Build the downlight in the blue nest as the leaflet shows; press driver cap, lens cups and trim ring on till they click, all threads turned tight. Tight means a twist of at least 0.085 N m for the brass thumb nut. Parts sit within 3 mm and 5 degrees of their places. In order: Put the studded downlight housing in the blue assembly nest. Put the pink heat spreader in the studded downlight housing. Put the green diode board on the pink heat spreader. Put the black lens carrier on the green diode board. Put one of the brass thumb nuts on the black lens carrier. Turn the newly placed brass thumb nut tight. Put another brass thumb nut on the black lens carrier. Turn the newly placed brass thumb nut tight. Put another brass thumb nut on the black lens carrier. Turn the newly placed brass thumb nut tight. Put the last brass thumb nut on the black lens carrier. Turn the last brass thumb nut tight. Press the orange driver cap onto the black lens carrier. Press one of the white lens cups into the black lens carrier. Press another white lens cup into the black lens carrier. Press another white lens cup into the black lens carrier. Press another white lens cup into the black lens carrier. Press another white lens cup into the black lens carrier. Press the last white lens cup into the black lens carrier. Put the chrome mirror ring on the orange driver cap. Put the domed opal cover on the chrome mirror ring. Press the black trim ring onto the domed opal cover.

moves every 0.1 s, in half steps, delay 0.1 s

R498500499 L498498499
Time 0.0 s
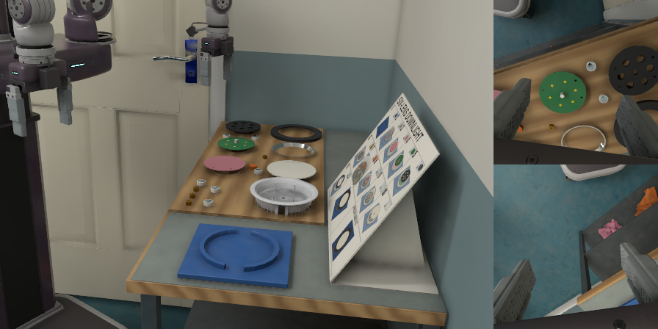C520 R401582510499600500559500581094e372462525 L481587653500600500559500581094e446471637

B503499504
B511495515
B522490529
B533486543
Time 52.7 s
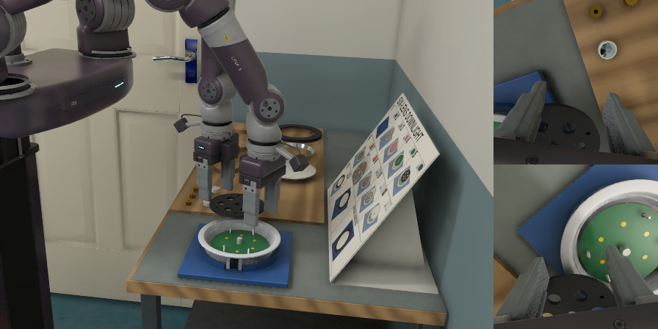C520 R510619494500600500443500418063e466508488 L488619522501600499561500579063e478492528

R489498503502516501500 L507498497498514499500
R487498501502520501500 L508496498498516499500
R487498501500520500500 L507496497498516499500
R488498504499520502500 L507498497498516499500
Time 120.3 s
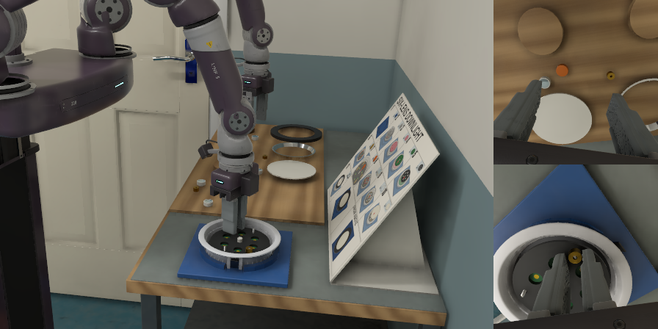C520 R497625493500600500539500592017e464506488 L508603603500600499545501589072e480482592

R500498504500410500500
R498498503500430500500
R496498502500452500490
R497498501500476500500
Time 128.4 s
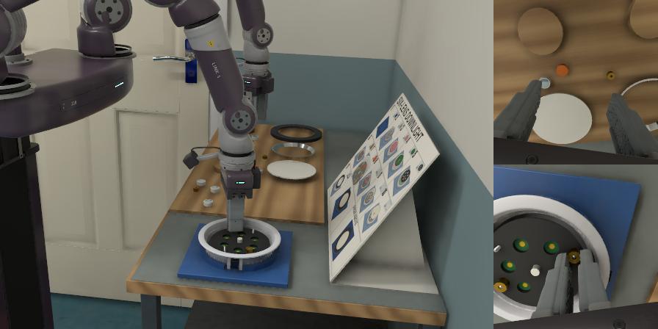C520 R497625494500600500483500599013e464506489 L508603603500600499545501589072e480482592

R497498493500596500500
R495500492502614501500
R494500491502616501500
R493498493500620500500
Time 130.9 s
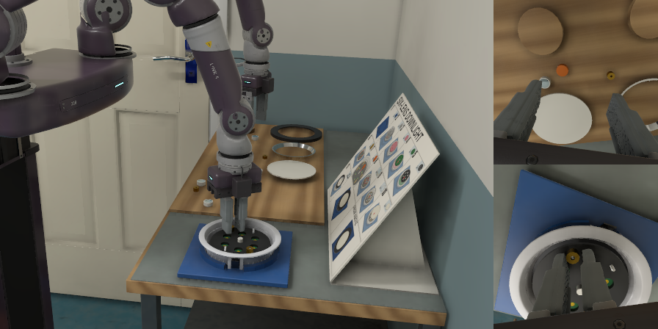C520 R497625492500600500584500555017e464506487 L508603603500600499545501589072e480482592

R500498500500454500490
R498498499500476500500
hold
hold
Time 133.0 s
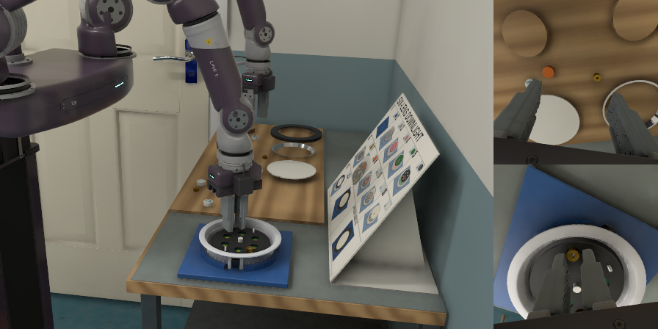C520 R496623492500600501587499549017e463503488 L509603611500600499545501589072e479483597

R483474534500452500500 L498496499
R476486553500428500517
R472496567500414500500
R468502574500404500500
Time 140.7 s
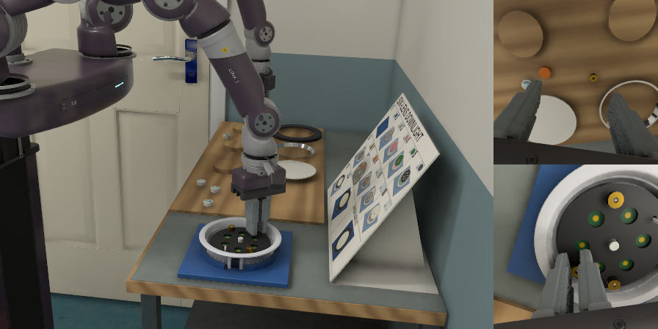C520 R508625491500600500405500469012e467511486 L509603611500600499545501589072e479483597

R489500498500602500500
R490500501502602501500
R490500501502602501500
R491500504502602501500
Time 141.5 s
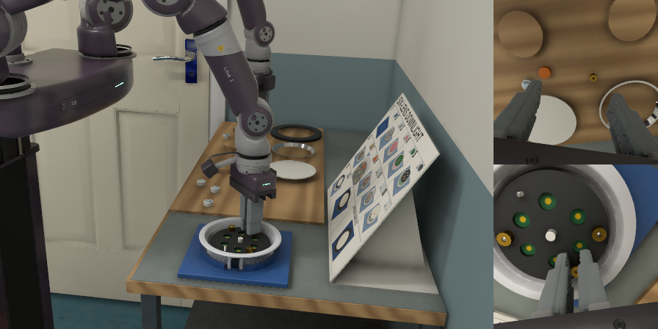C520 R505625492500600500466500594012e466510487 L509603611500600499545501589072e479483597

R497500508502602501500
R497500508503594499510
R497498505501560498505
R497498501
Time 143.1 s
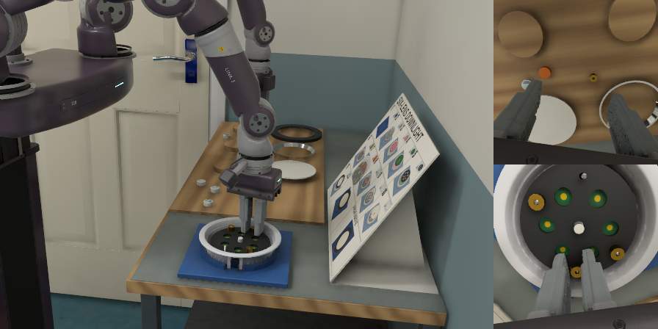C520 R506625490499600501402499519017e466511486 L509603611500600499545501589072e479483597

R507498500498394499500
R506498501500408500500
R503498502500430500500
R500500500501452498490
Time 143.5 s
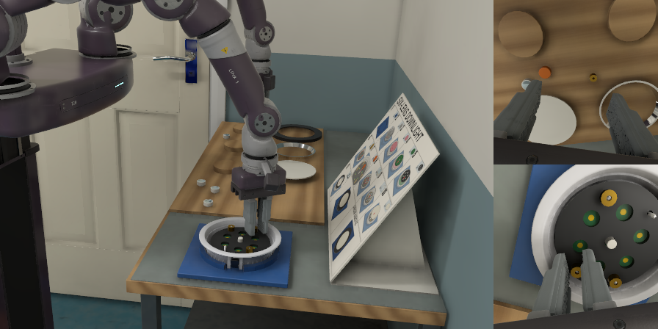C520 R508625491499600500415499447017e467512486 L509603611500600499545501589072e479483597

R498498499501476498500
hold
R498498499
R498498499500508500500
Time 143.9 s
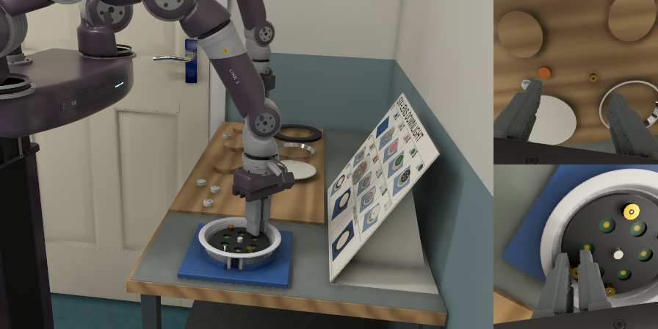C520 R508625491499600500425500434012e467512486 L509603611500600499545501589072e479483597

R495498497500550500500
R490498496500594500500
R488498497500614500500
R489498498500618500500
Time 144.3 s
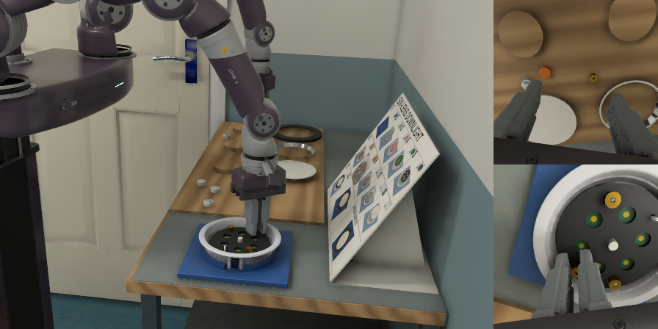C520 R507625490500600500403500476012e466511486 L509603611500600499545501589072e479483597

R490498501502618501500
R489498503502618501500
R491498504502618501500
R492498505502618501500
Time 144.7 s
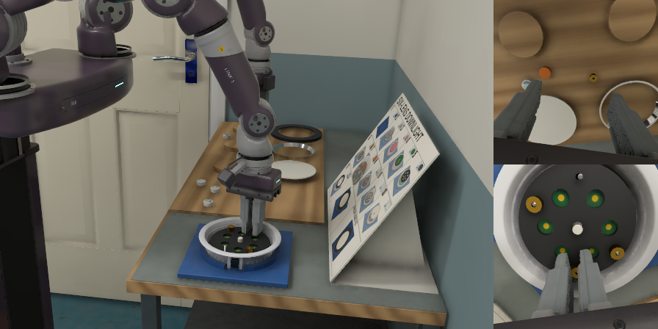C520 R505625491500600500421500561012e466510486 L509603611500600499545501589072e479483597

R493498507502620501500
R495498508500618500500
R496498510500620500500
R499498509503610499500
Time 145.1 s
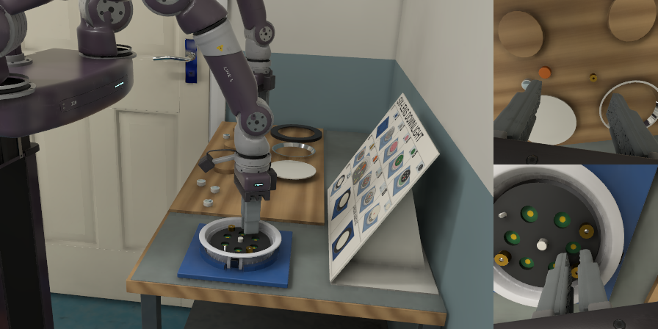C520 R505625492500600500498500600012e466510488 L509603611500600499545501589072e479483597

R500498504503570499500
hold
hold
hold
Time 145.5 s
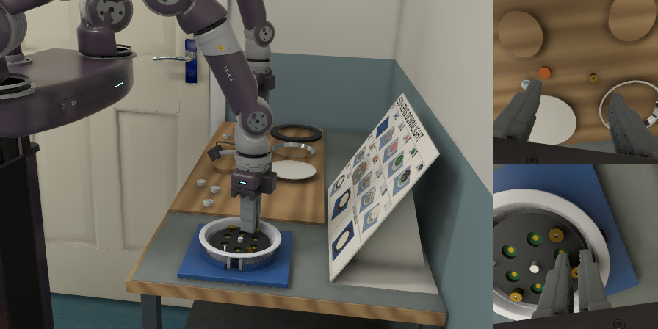C520 R505625493500600500539500592012e466510488 L509603611500600499545501589072e479483597

R498498499500500500510
R498498499500500500505
hold
R497498501501500498500
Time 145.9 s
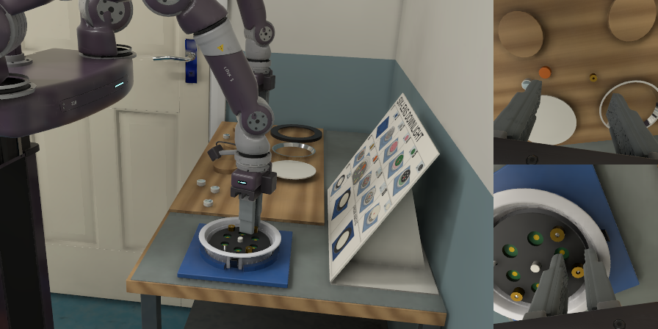C520 R505625493500600500539500592017e466510488 L509603611500600499545501589072e479483597

R497498498501474498500
R495498492500428500500
R497498489500394500500
R499498490500384500500
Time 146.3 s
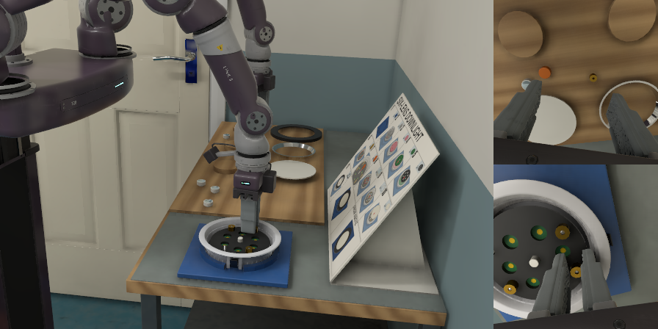C520 R505625493500600501505499600017e466510487 L509603611500600499545501589072e479483597

R501500491498384499500
R501500491498382499500
R503498492500382500500
R506498494500382500500
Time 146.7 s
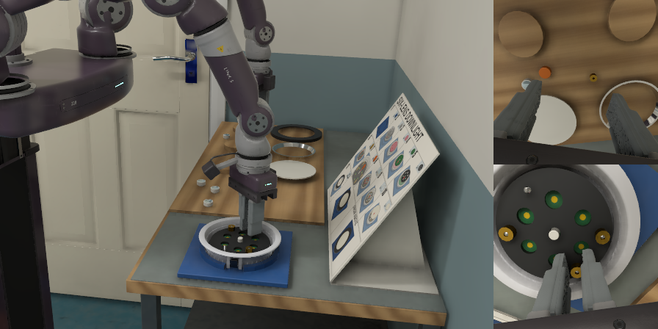C520 R505625491499600500426499567017e466510486 L509603611500600499545501589072e479483597

R506498494498384499500
R507498497498384499500
R507496500500390500500
R506498501501402498500
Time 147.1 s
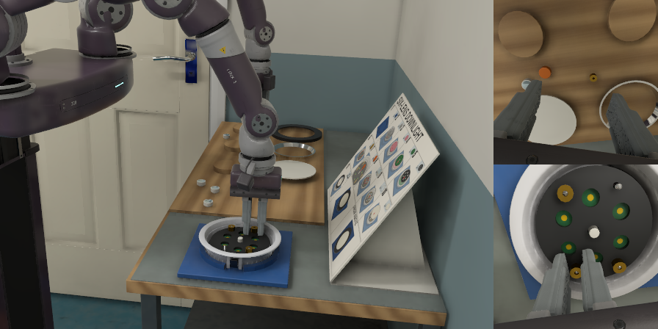C520 R507625490499600500401499486017e467511486 L509603611500600499545501589072e479483597

R502498501501420498500
R500498500500442500500
R500498500500466500490
R497500501500486500500
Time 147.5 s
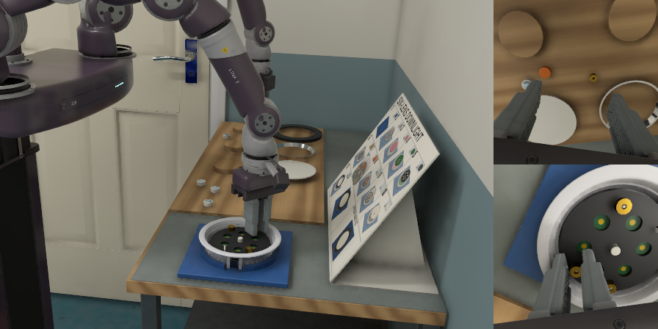C520 R508625491499600500422499437014e467512486 L509603611500600499545501589072e479483597

hold
hold
R497500498500526500500
R493500496500574500500
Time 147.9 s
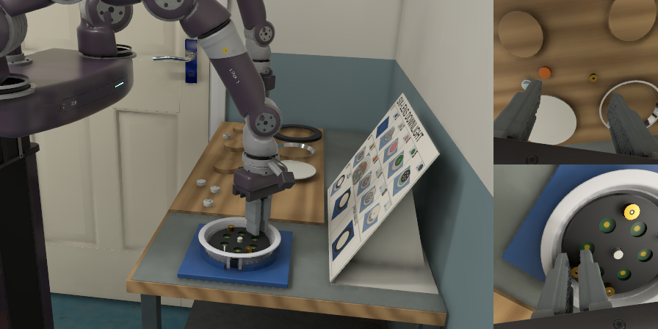C520 R508625491499600500423499436013e467512486 L509603611500600499545501589072e479483597

R490500496500608500500
R488500497500620500500
R488500500500620500500
R490500501500620500500
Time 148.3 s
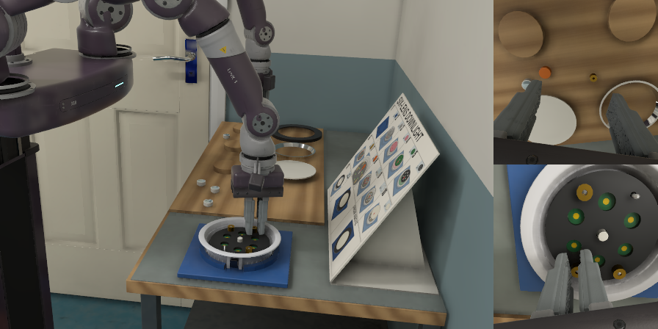C520 R507625490500600500400500510013e466511486 L509603611500600499545501589072e479483597

R491500504502618501500
R492500505502620501500
R493500507502618501500
R495500508501620498500
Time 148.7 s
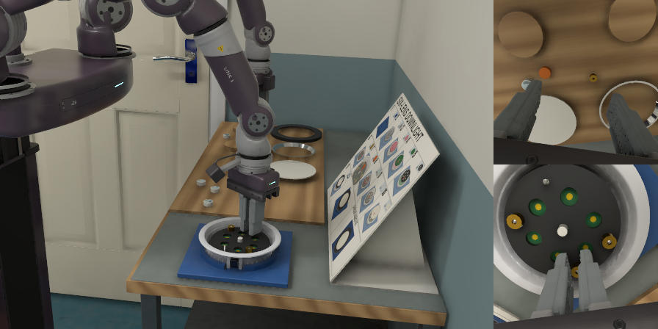C520 R505625491500600500446500584013e466510487 L509603611500600499545501589072e479483597

R495500508501616498500
R497500508502618501500
R499498506502594501510
R499498502503544499504
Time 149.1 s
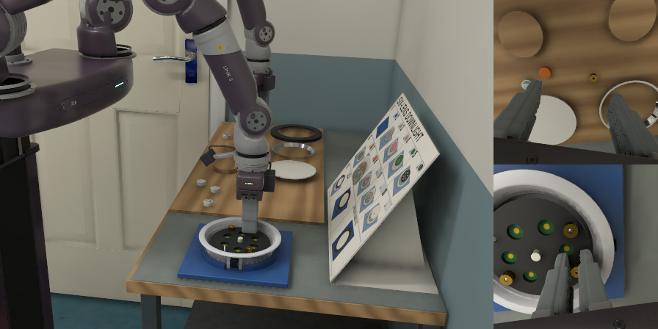C520 R505625493500600499529501596013e466510488 L509603611500600499545501589072e479483597

hold
hold
R497498498500474500500
R497498493500428500500
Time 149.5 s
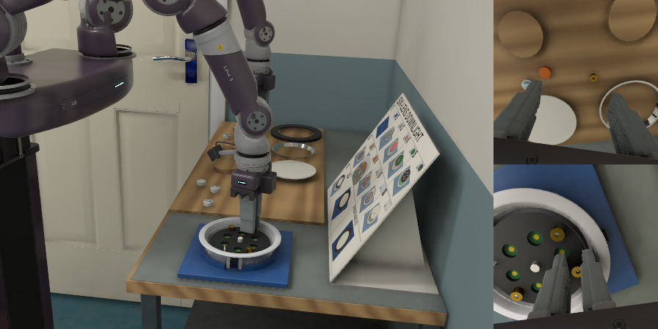C520 R505625493500600500537500593017e466510488 L509603611500600499545501589072e479483597

R496498491500394500500
R499498490500384500500
R501498491500382500500
R503498492498384499500
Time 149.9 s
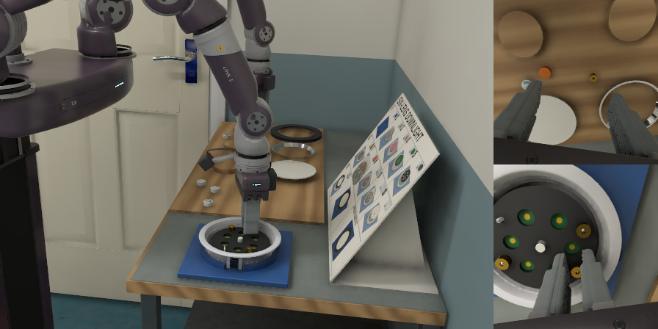C520 R505625492499600501461499592017e466510486 L509603611500600499545501589072e479483597

R504498493498384499500
R504498493500384500500
R506500494500384500500
R507498497501382498500
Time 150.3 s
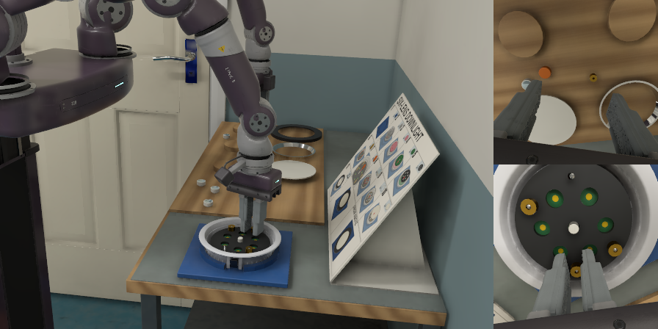C520 R506625490499600500404499529017e466511486 L509603611500600499545501589072e479483597

R507498500501390498500
R506498501498400499500
R503498502498420499500
R500498500500442500500
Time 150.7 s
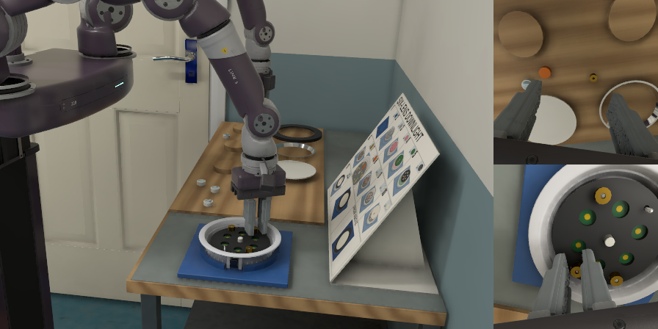C520 R508625491499600500412499453017e467512486 L509603611500600499545501589072e479483597

R498498499500464500490
R498498499
hold
hold
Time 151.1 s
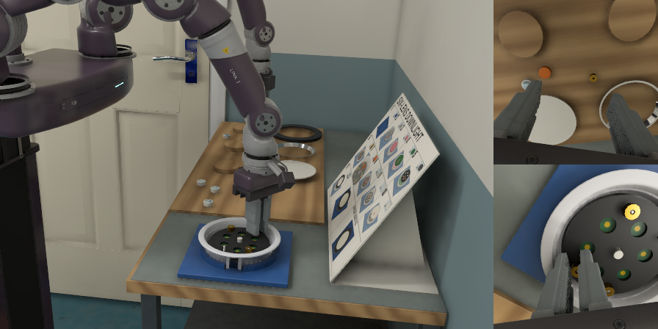C520 R508625491499600499425499434013e467512486 L509603611500600499545501589072e479483597

R497498498501528498500
R493498496501574498500
R490498496500606500500
R489498498500616500500
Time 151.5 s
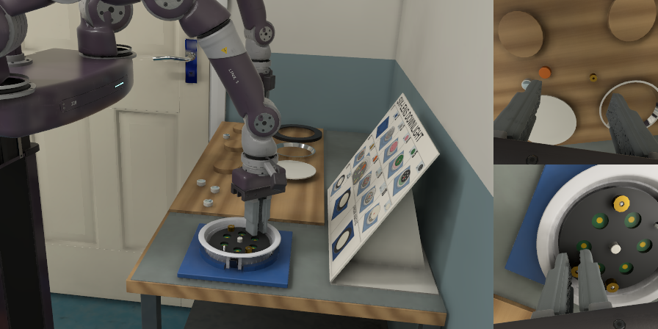C520 R508625490500600500406500466012e467511486 L509603611500600499545501589072e479483597

R488498500502618501500
R490498501502618501500
R489498503502618501500
R490498505500618500500
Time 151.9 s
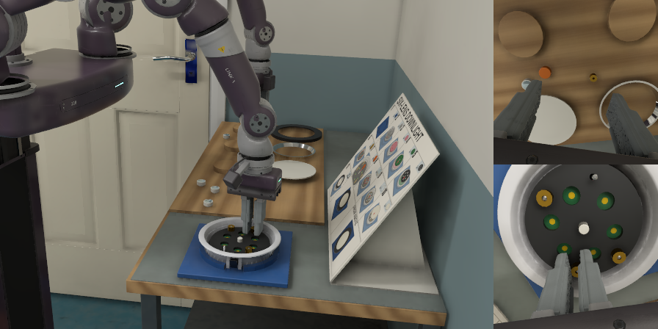C520 R506625491500600500414500552012e466510486 L509603611500600499545501589072e479483597

R491498506500620500500
R495498508502620501500
R497498508502620501500
R497498508503620499500
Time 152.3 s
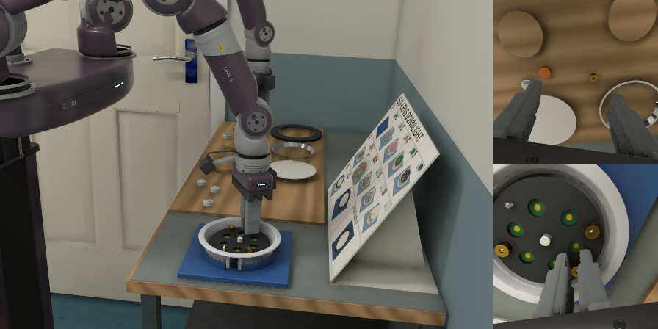C520 R505625492500600500487500599012e466510487 L509603611500600499545501589072e479483597

R499498506501592498500
R498498503501546498500
hold
hold
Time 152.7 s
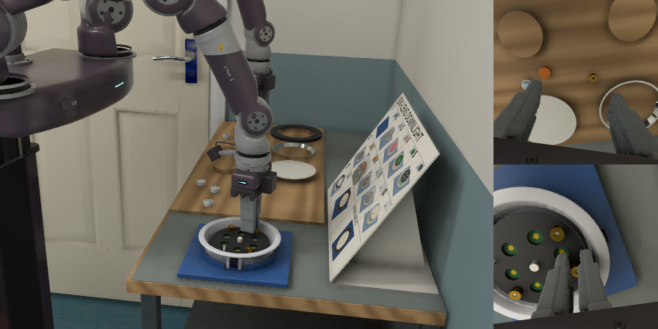C520 R505625493500600500540500592012e466510488 L509603611500600499545501589072e479483597

R498498499500498500510
R498498499500500500505
R498498499503492499500
R498498496501450498500
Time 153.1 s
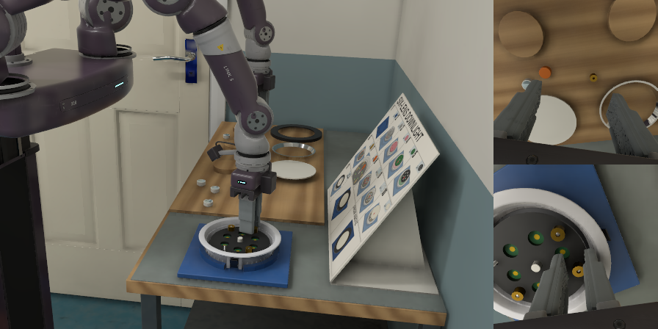C520 R505625493500600500539500592017e466510488 L509603611500600499545501589072e479483597

R496498491500406500500
R497498489500386500500
R499498490500384500500
R501498491498386499500
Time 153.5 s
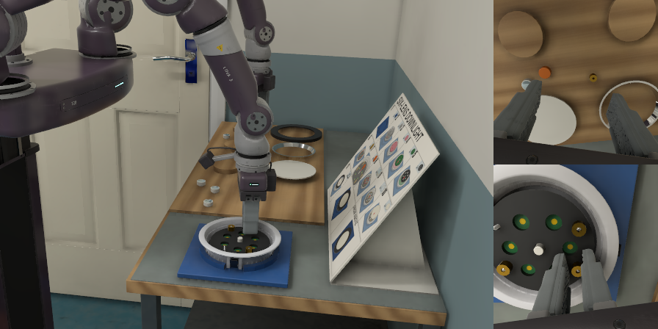C520 R505625492500600501472499596017e466510487 L509603611500600499545501589072e479483597

R503498492498384499500
R504498493500382500500
R506498494500382500500
R507498497498382499500
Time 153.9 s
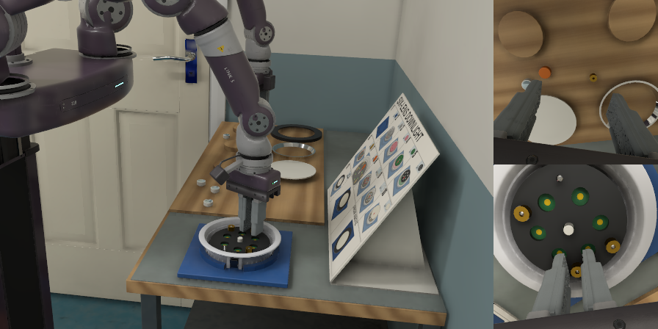C520 R506625491499600501408499540017e466511486 L509603611500600499545501589072e479483597

R507498497498386499500
R507498500500396500500
R506498501501406498500
R502500501501430498500
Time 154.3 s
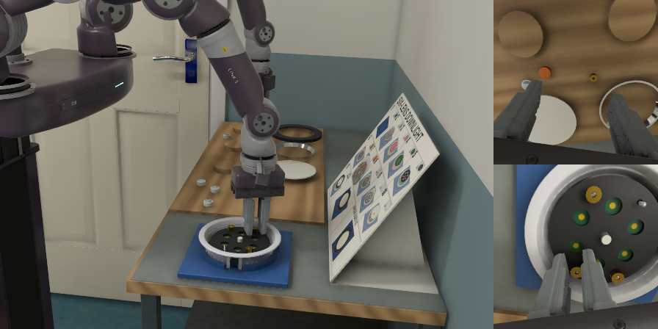C520 R508625490499600500409499460017e467511486 L509603611500600499545501589072e479483597

R499500502500454500490
R497498501500476500500
hold
R498498499
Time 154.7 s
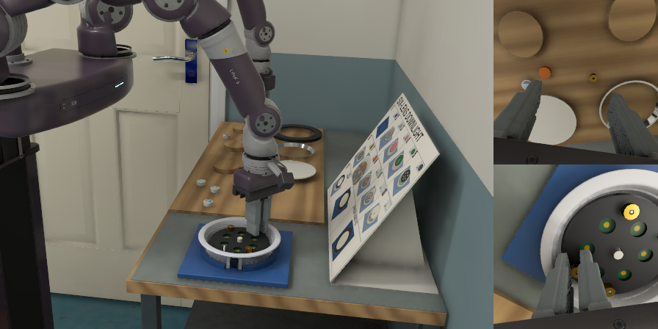C520 R508625491499600500425499434012e467512486 L509603611500600499545501589072e479483597

R498498499500508500495
R495498497500550500500
R492498495500594500500
R490498496500616500500
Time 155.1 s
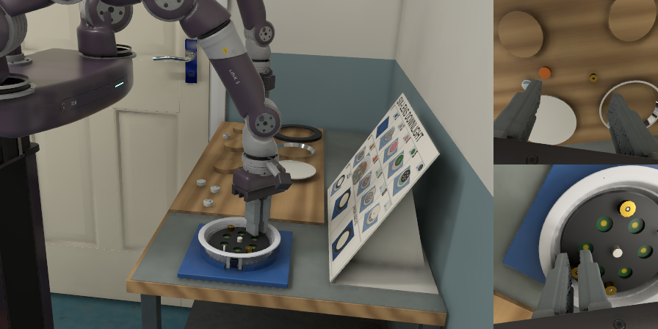C520 R508625490499600500411499455012e467511486 L509603611500600499545501589072e479483597

R489498498500620500500
R490498501500618500500
R489498503502620501500
R491498504502616501500
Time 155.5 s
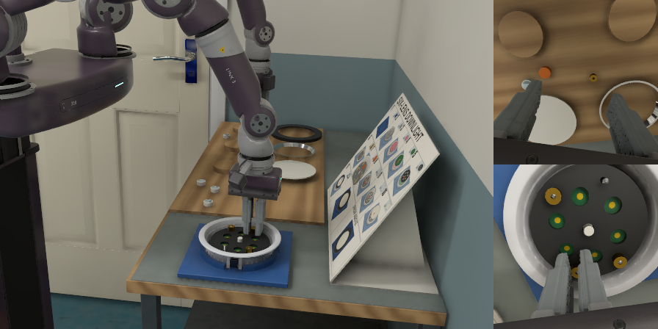C520 R506625490500600500409500542012e466510486 L509603611500600499545501589072e479483597

R491498506502618501500
R493498507500620500500
R495498508501618498500
R497498508503618499500
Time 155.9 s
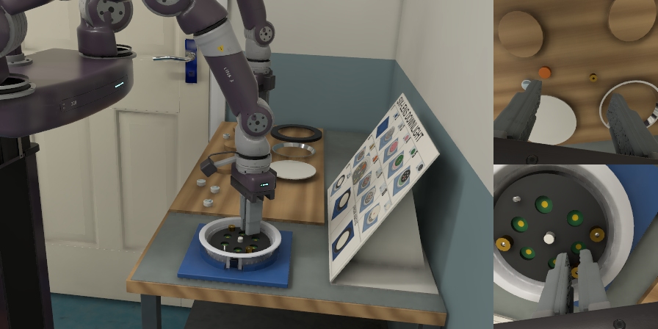C520 R505625492500600500476500597012e466510487 L509603611500600499545501589072e479483597

R499498506503612499510
R500496504502570501505
hold
R500498500501504498500
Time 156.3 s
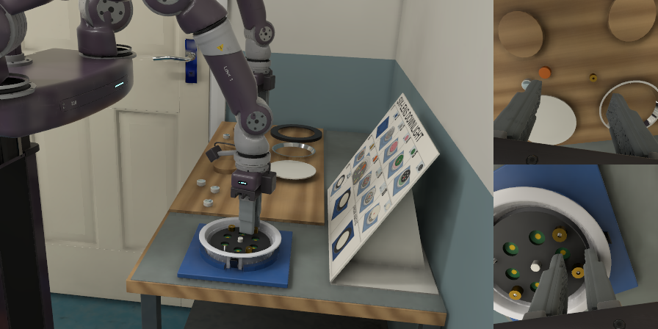C520 R505625493500600500539500592017e466510488 L509603611500600499545501589072e479483597

R497500498501492498500
R496498495500450500500
R496498491500406500500
R499498490500386500500
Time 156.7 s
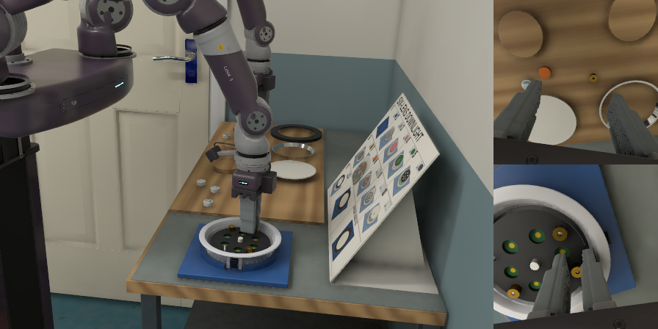C520 R505625493500600500515500599017e466510487 L509603611500600499545501589072e479483597

R499498490500384500500
R501498491500384500500
R503498492498384499500
R504498493498382499500
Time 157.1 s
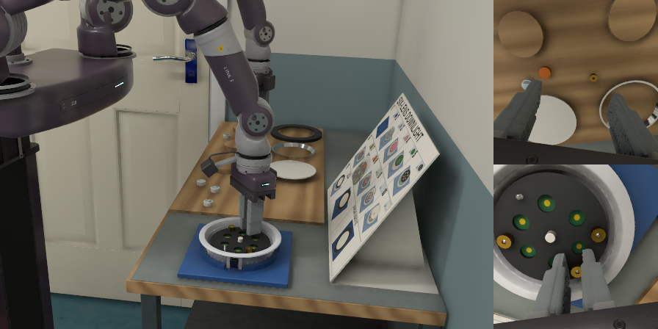C520 R505625491499600501434499575017e466510486 L509603611500600499545501589072e479483597

R506498494500382500500
R507498497500384500500
R506498499501386498500
R506498499501394498500
